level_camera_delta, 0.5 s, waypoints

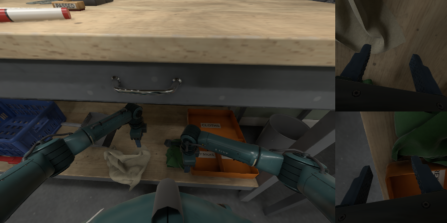R 83 604 297, 0 100 -1, -1 1 100, 60. L -146 602 423, -1 100 -1, 1 1 100, 60. Base. Head 0 43. Camera 701, 0 68 73, 100 0 0

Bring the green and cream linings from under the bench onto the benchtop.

R500500500500500500500 L500499500500500500500 B517501500
